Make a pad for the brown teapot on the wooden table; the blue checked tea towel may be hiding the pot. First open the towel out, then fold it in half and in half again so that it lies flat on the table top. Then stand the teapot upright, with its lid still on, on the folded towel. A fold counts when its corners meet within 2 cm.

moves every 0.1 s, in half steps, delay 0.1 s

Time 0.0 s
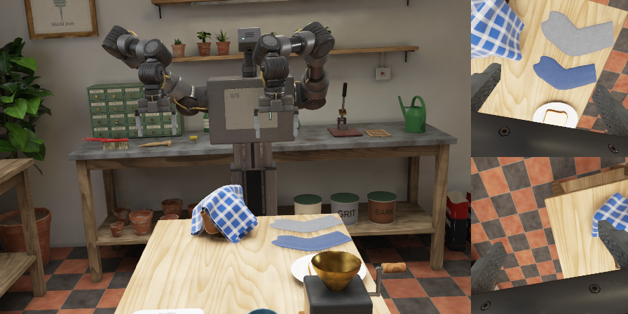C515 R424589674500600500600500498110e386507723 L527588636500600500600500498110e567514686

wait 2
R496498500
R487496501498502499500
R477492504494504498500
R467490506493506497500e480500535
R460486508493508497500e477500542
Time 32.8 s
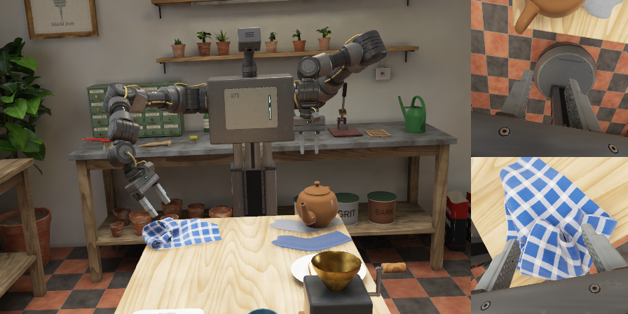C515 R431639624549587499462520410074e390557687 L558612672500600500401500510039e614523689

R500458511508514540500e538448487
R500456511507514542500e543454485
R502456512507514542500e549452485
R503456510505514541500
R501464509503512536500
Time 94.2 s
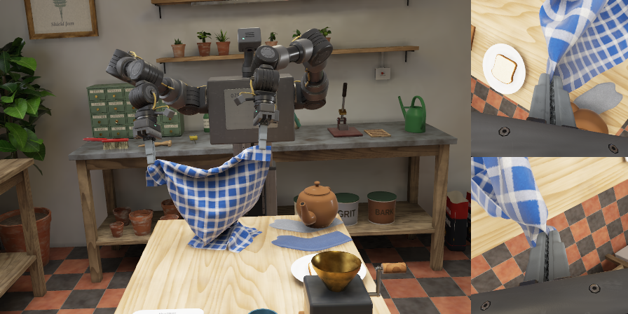C515 R428599612509592461482463409002e395528695 L513592611490592461485537592002e565519682

hold
L501500503500502500500
R501498503 L501498503
hold
hold
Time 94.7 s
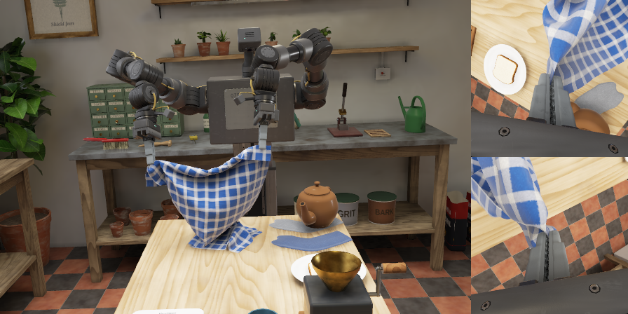C515 R428599612509592461482463409002e395528695 L513591611489592461486537592002e565519682

hold
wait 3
R500476496492498503500 L501476496492500499500
R498450488484498507500 L502448490485502500500
R498412484473496509500 L504412484474506500500
R499390482467496513500 L506388481468508500500
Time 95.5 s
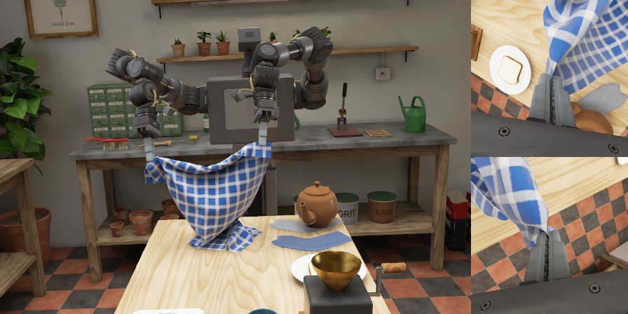C515 R428595611508590457484459410002e394526696 L513587609489590457487541590002e565517684

R498376478462494513500 L507374477463508500500
R497376475462494515500 L505372476461506500500e514446545
R496378468462496513500 L505376472461506500500e511452543
R494380465462498513500 L504378469461504500500
R497384464463498511500 L505382465463504500500
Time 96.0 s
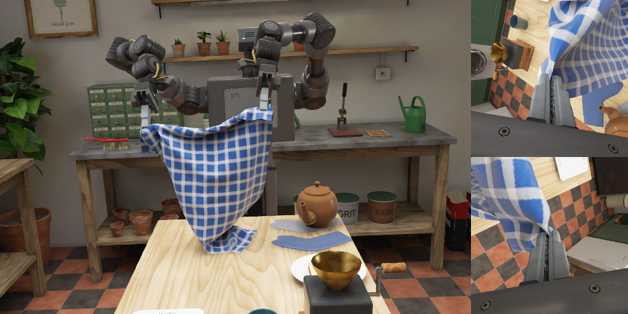C515 R427567605502574433493433426002e393517704 L515559604487574434492566575002e569505693

R497386464464498509500 L506384464465504501500
R497390460465498507500e511476515 L505386461464502503500
R496396457465500506500e513480510 L504392458464500503500
R495402453466500504500 L502398453464500503500
R497406449467500502500 L501404449465500506500
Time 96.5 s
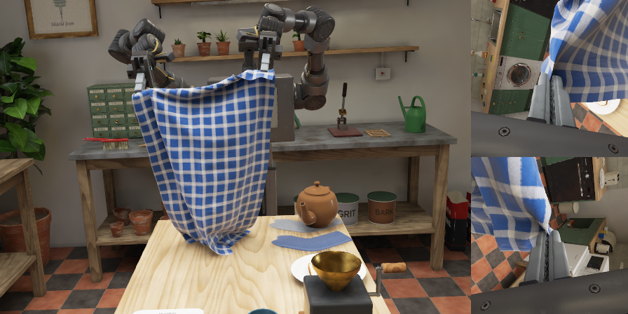C515 R426540596498551414499414449002e396511708 L516531595485551415493585553002e569499699

R496416440470500501500 L500412440465500507500
R497426432470500501500 L502424432465500507500e494526472
R497446426473500502500 L501442423464502509500
R498462419476500501500 L501460416464502509500
R497482417480500501500 L497478415466502510500e491562447
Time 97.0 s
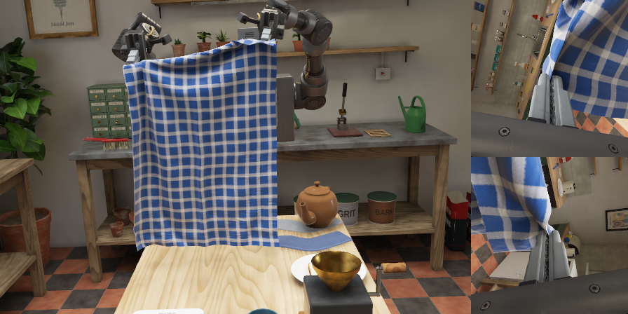C515 R425521582498529404499404471002e401512703 L516510580483524405488596527002e567504694

R497492417482500501500 L497492415468502511500e487574441
R496502419485500500500 L497502415470504511500
R496506423487500501500 L498506419472504510500
R497506436489500500500 L497506436475504507500
R497504454491500501500 L497504454483502506500
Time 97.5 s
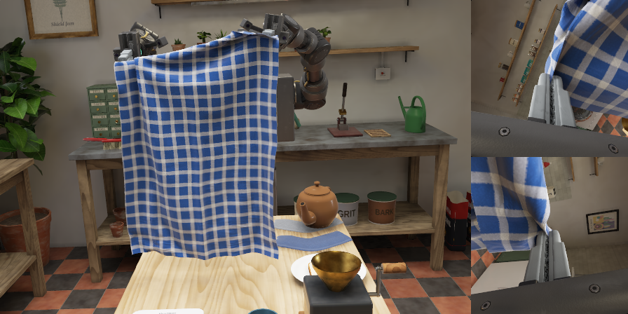C515 R425519561498516401500401484002e412520690 L516508560480498402481598502002e562521682

R498500478 L498502478
L498500495496500500500
hold
hold
R502498501
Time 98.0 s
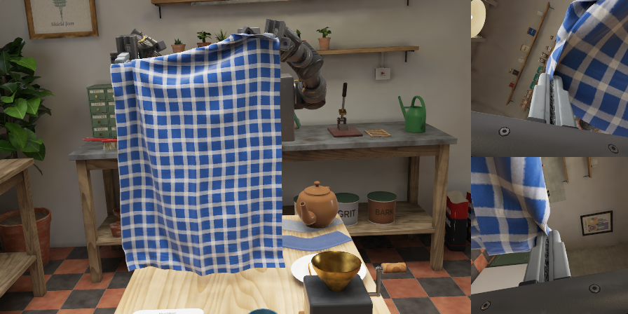C515 R425519555498512401500401488002e417525685 L516509554479490403479598494002e556530677

L501500498
hold
hold
hold
hold
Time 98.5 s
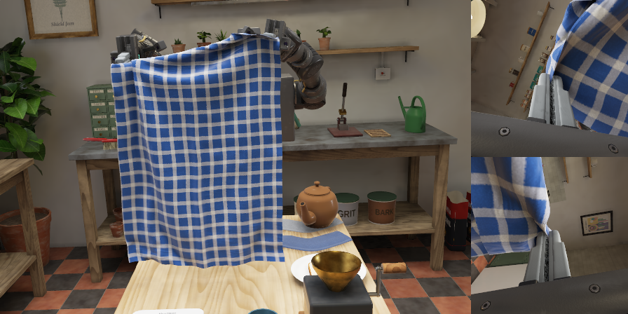C515 R425520555498512401500401488002e417525685 L516509553479490403479598494002e556530677

hold
R502498501 L501498503
hold
hold
hold
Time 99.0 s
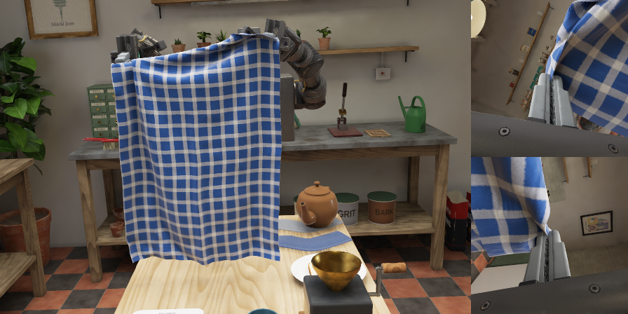C515 R425519555498512401500401488002e417525685 L516509554479490403479598494002e556530678

hold
hold
hold
hold
hold
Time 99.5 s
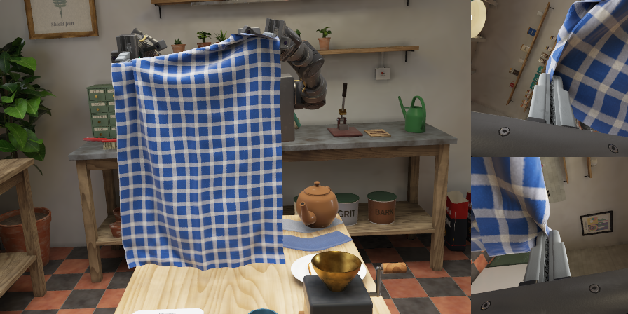C515 R425519555498512401500401488002e417525685 L516509554479490403479598494002e556530678

hold
hold
hold
hold
hold
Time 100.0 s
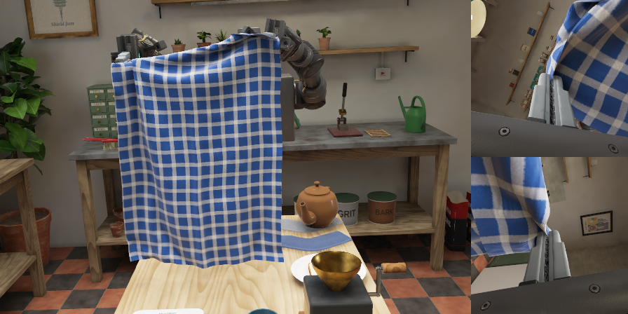C515 R425519555498512401500401488002e417525685 L516509554479490403479598494002e556530678

hold
hold
hold
hold
hold
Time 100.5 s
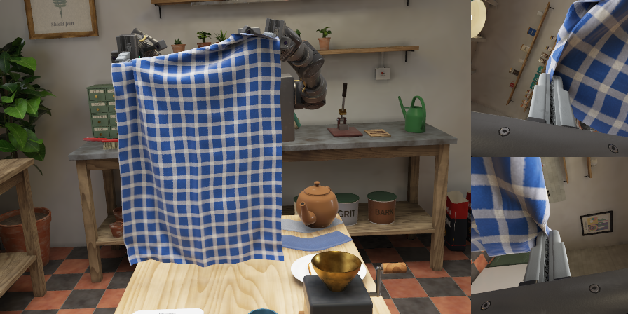C515 R425519555498512401500401488002e417525685 L516509554479490403479598494002e556530678

hold
hold
hold
hold
hold
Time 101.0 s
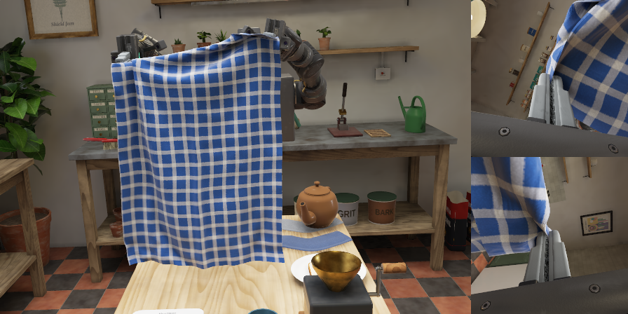C515 R425519555498512401500401488002e417525685 L516509554479490403479598494002e556530678

hold
hold
hold
hold
hold
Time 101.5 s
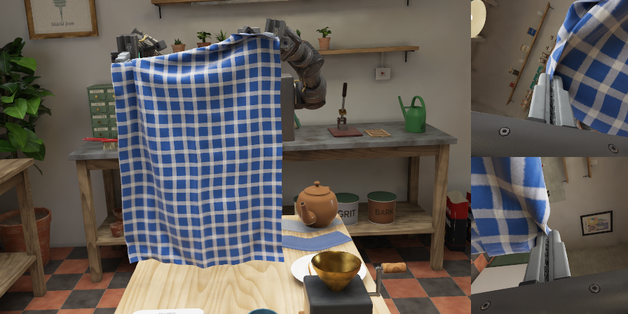C515 R425519555498512401500401488002e417525685 L516509554479490403479598494002e556530678

hold
hold
hold
hold
R501522513504500500500 L502522512510498497500
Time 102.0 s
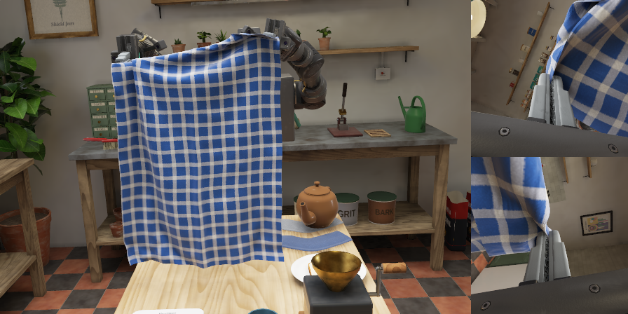C515 R425519555498512401500401488002e417525685 L516509554479490403479598494002e556530678

R500546526509500499500 L503546525519498495500e545466507
R499572540513500499500 L503570540530496490500
R500582548518500499500 L502582548538496487500
R500594548520500499500 L502596548540496486500
R499600545522500498500 L502602544539496488500
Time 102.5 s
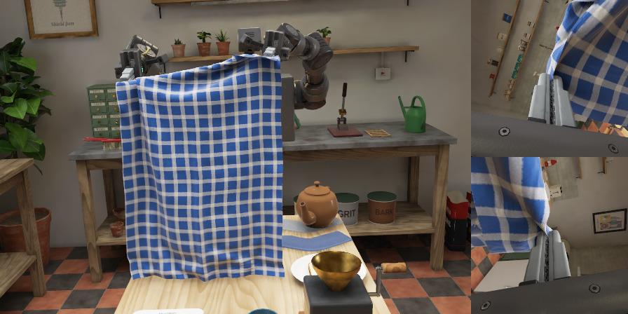C515 R425533563498522402500402478002e408524689 L517523561482511402485598514002e565523680

R500606537524500499500 L502608538539498490500
R501604530526500500500 L503606531536498491500
R501606529529500499500 L503608529533500492500
R503606529530500499500 L503608529530500495500
R502604533530500499500 L501604535530500495500
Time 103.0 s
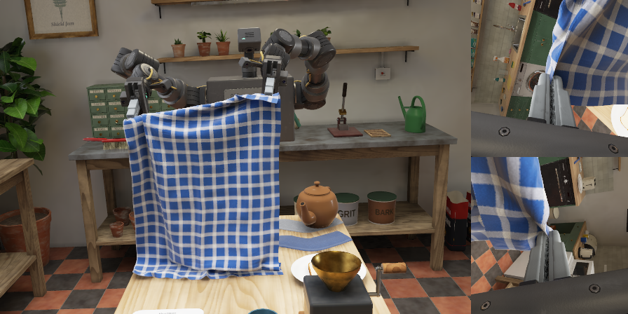C515 R425559571498541409499409459002e401527692 L517549570485540410492590542002e567522680

R503602540530500499500 L501604539530500495500
R500600548530500499500e494508500 L503598546530500495500
R501596556531500497500e490512498 L502596555531500493500
R503590562533500498500e483522500 L503592562533500494500
R504588566533500498500 L503590568533500494500
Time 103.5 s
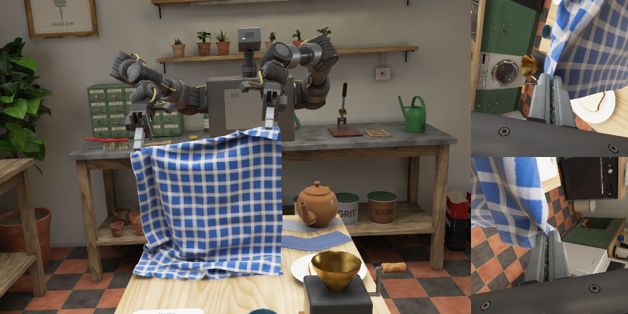C515 R425583582498563422498422437002e399530691 L517573581487562423496578563002e570525678

R503588568532500500500 L503588568533500494500
R502584565530500499500 L502584565530500495500
R504576560529500499500 L503574557527500496500
R502562548522500498500 L503560546523500496500
R501536529513500499500 L502534527
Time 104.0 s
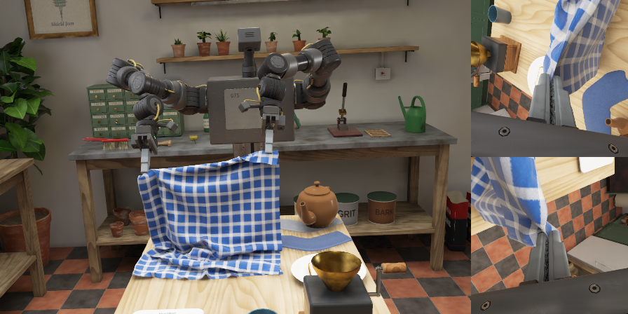C515 R426603597499580440498440420002e395535691 L517593596489579440498560580002e571528676

L501514513505500498500
hold
R502498501
hold
hold
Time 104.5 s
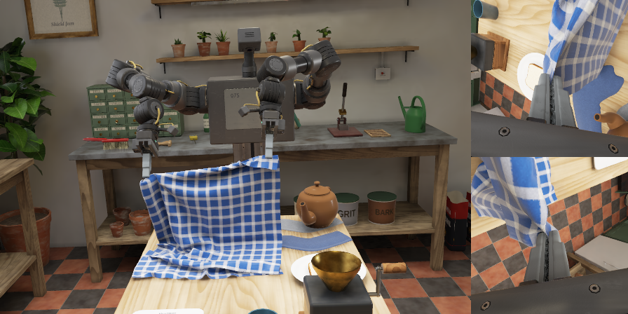C515 R425607600499582443498443418002e395536690 L517596598490582443499557582002e571529676

hold
R501500498 L499500497
hold
hold
hold
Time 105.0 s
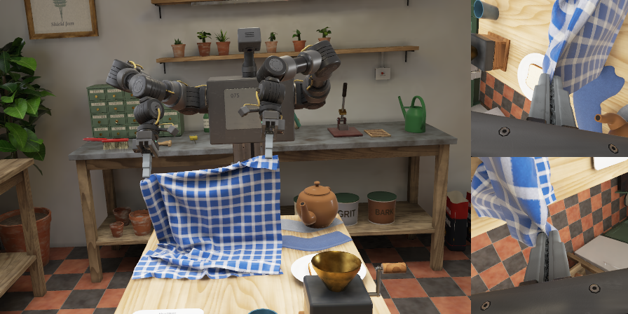C515 R426607600499582443498443418002e395537690 L517596598490582443499557582002e571530676

hold
hold
hold
hold
hold
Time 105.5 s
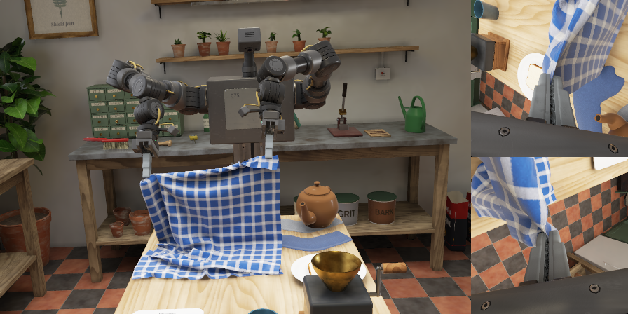C515 R426607600499582443498443418002e395537690 L517596598490582443499557582002e571530676

hold
hold
hold
hold
hold
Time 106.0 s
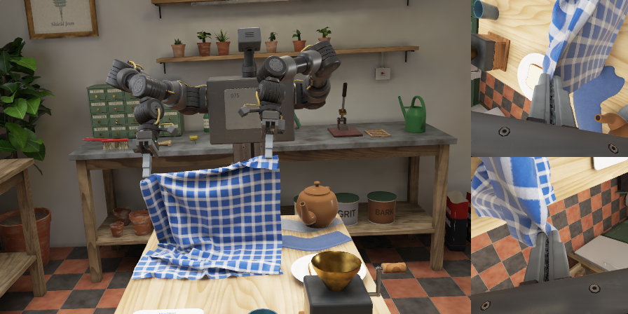C515 R426607600499582443498443418002e395537690 L517596598490582443499557582002e571530676

hold
hold
R500500517504500500500 L501502520504500500500
R500502537509500499500 L503506540510500497500
R502504559515500500500 L504510566514500497500
R503506574519500501500 L504512586519500497500
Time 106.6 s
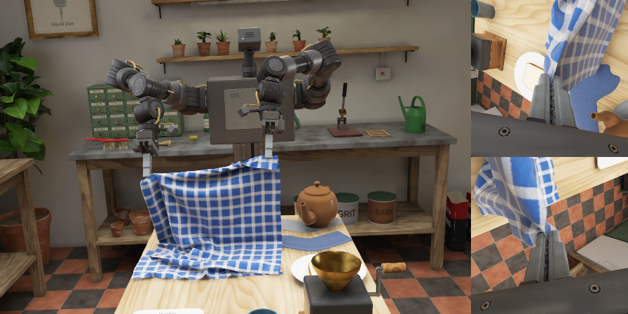C515 R426607604499584446498446416002e393535692 L518597602491584447499554584002e572528676

R503508583522500500500 L504514598521500496500
R504510588522500498500 L506516599522500494500
R501508589522500498500e481482525 L506518599524500494500
R503510590524500499500 L504518598524498494500
R503508590523500501500 L504516598523498496500e506482511
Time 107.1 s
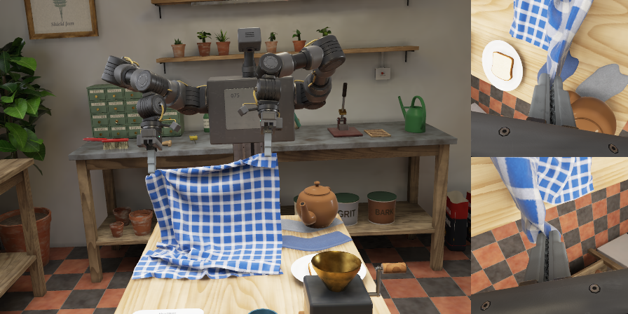C515 R426609622499591460498460409002e389533697 L518601623494591460501541591002e576525678

R505510590523500501500 L506516599521500496500e501472518
R503508590522500498500 L506516599521500496500e502474516
R503508590522500498500 L506516599524500494500
R502508587522500498500 L503518600524500494500
R501510582522500500500 L505518595524500494500
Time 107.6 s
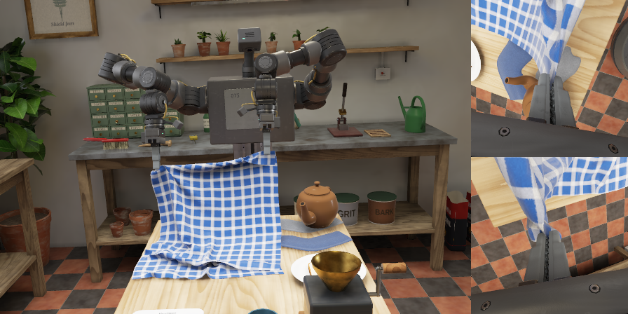C515 R426611643500597477498477403002e385530702 L519605647497597476501524597002e577520681

R501508567520500499500 L503514579519500497500
R503506551513500499500 L503510557514500497500
R501502530509500499500 L502506533
hold
hold
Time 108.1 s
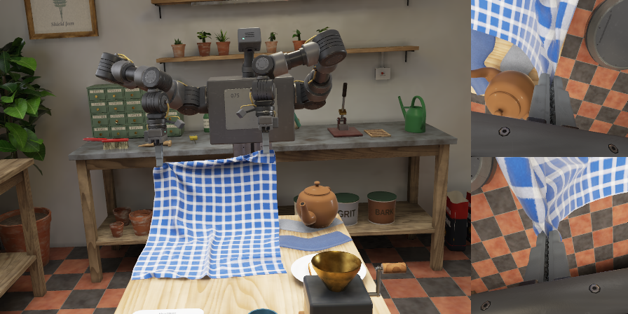C515 R426613658500599490498490401002e382530705 L519608664500599489502511599002e577521681

L500500500
R503500499
hold
hold
hold
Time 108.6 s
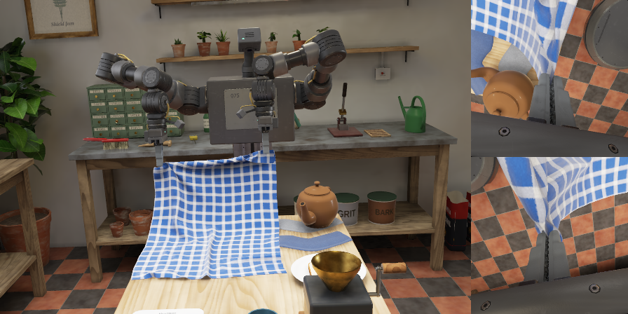C515 R426613658500600490498490400002e382530705 L519608664500599490502510599002e577521680

hold
hold
hold
hold
hold
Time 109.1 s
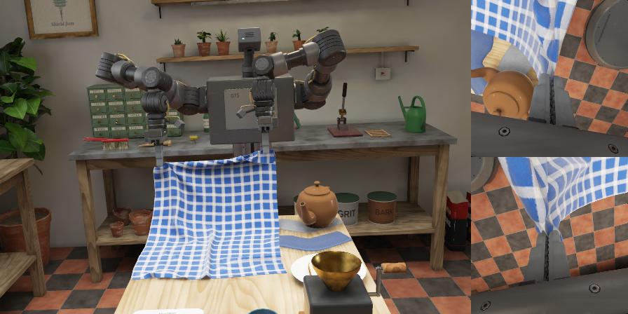C515 R426613658500600490498490400002e382530705 L519608664500599490502510599002e577521680

R500508500e501502503 L500508500e499504502
R500522500e501516503 L500522500e499518502
R500538500e502534501 L502538501e500536500
R500550500e498548499 L500550500e501548498
R500556500e499552497 L500556500e501552496
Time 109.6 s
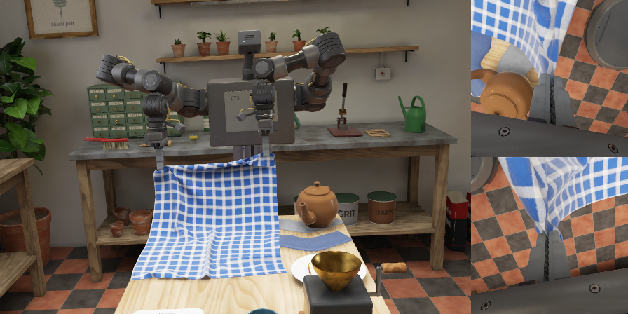C515 R426617658500600490498490401002e382533705 L519612664500599489502511599002e577524681

R500554500e498550499 L500554500e499552497
R499548502e500546500 L500548500e500548500
R499546502e500546500 L500544500e500546500
R501542503e500544500 L500542500e502544501
R500544500e500546500 L500544500e500546500
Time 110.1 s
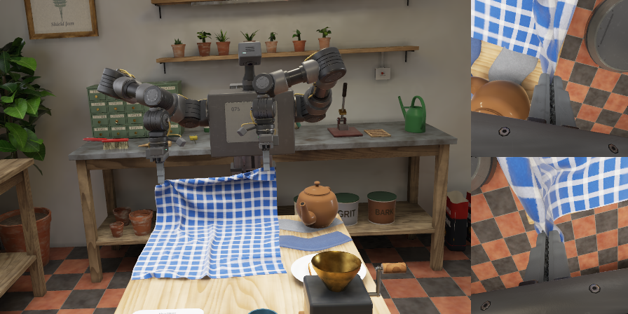C515 R426630658500600490498490400002e382545704 L519624664500599490502510599002e577536680

R500544500e500546500 L500546500e502546501
R500542500e500544500 L500542500e501544503
R502532501e501538503 L501532503e502536505
Re501522503 Le502520505
R500504500 L501504503
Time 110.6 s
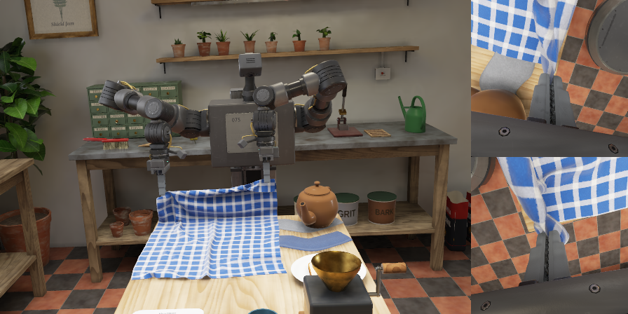C515 R426640658500600490498490400002e382556705 L519635664500599490502510599002e577547680

L500500500
hold
hold
hold
hold
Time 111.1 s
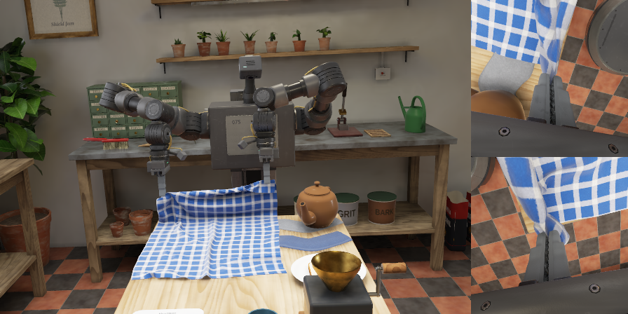C515 R426640658500600490498490400002e382557705 L519635664500599490502510599002e577548681

R500498504 L500502504
R501500518502500501500 L502508516504500500500
R501502535506500500500 L502518533506500500500
R501506556511500500500 L504530553511500500500
R501510572513500499500 L505540569513500501500
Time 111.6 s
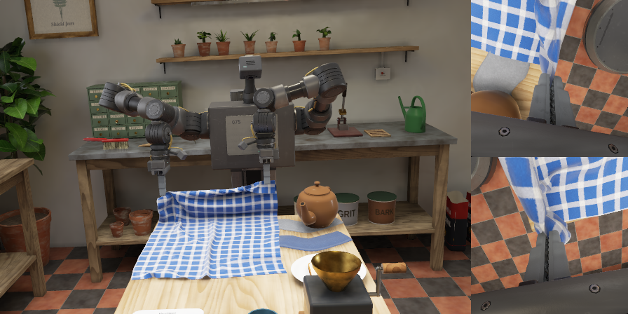C515 R426641661500600492498492400002e381557706 L519637667500600492502508600002e578549680

R499520577513500499500 L504546575513500501500
R500530571511500500500e481512516 L504550571509500499500
R501540563509500499500e483516510 L503552562
R500546554507500499500e485522505 L504554555504500500500
R500552549507500499500 L503554553
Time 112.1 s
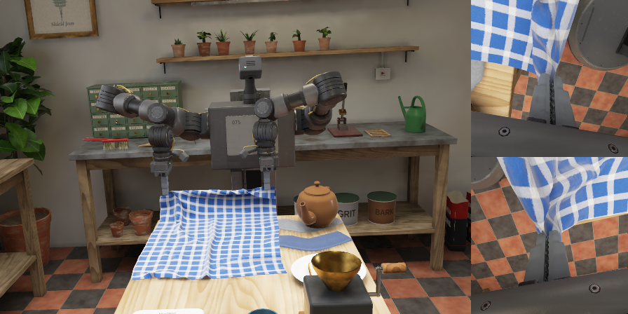C515 R426646678500600500498500400002e377560709 L520648683500600499502501600002e577556676

R499552545505500498500 L504554549
R500542537 L503546540
R501532529503500499500 L503534531
L501518518e486506499
R501506507
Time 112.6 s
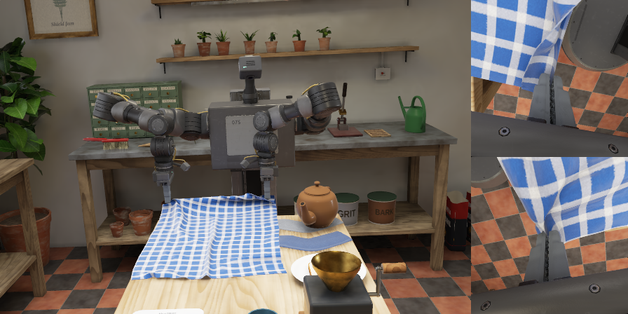C515 R426657688501600504498504400002e374566709 L520659694500600500502500600002e572564673

hold
hold
hold
hold
hold
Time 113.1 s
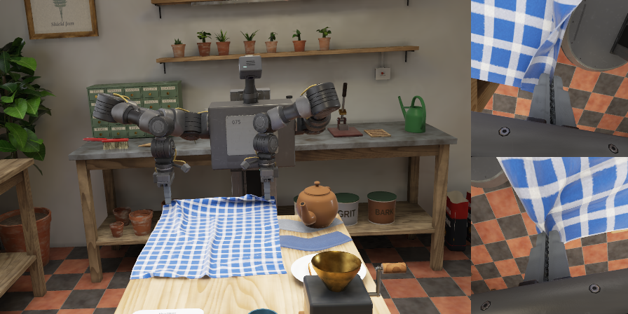C515 R426658689501600505498505400002e373567709 L520660695500600501502499600002e571564673

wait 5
R500500500
L500500500500500500510
hold
hold
hold
L500498500500500500518
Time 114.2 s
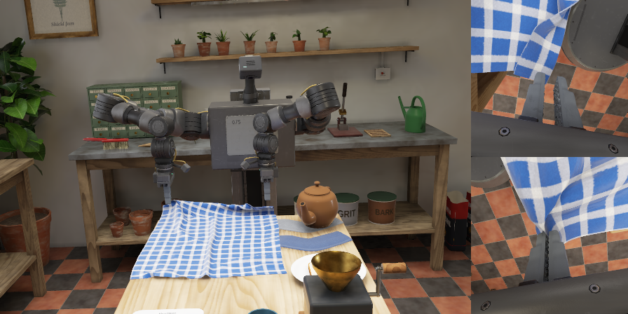C515 R426658689501600505498505400002e373567709 L520660695500600500502500600012e571564673

hold
hold
hold
L502498501500500500510
hold
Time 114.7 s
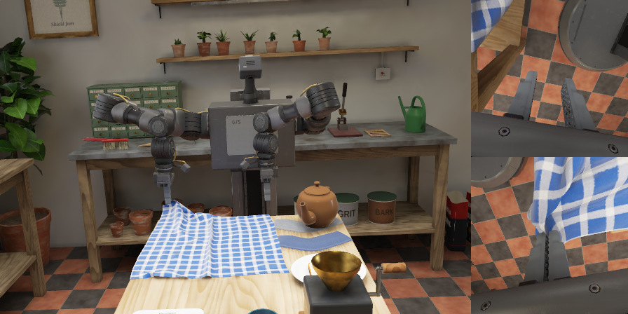C515 R426658689501600505498505400002e373567709 L520660695500600500502500600030e571564673

L501484498
L499464493
L496444473496496500496
L492436445490488504500
L485444419483478506491
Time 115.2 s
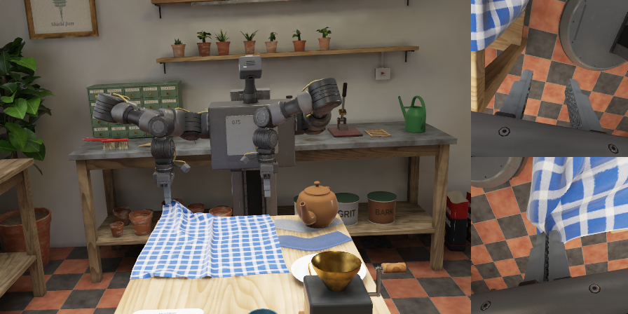C515 R426658689501600505498505400002e373567709 L520654693500600500501500600040e573559675

L482466400478470511500
L479484390476468512495
L479492390475468514500e503504499
L479494392474466516496e499506497
L480498395474466517500e498512495
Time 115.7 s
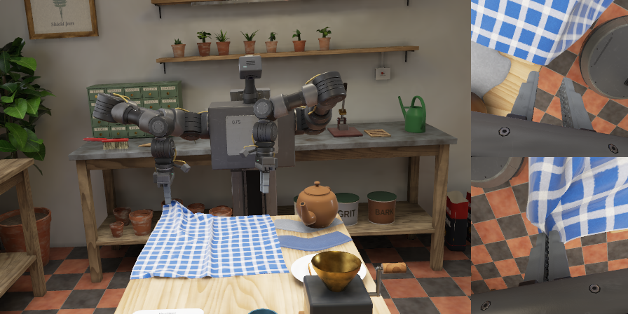C515 R426658689501600505498505400002e373567709 L516646670494598482478516596026e577555677

L480502399475468518497
L479508403477468519500
L479514408478468522500
L481518413478468523500
L481522417477470525496
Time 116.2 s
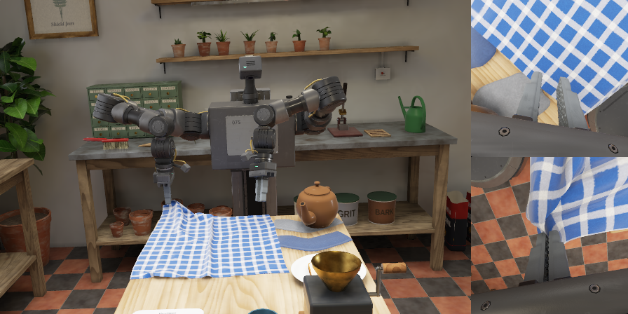C515 R426658689501600505498505400002e373567709 L512646645488591461450528582019e576560674

L480526421479470526500
L482528422479472526500
L481528423480472529500
R500500500500500500510 L482528422479472530497e500554485
L482530422481474531500e497556486
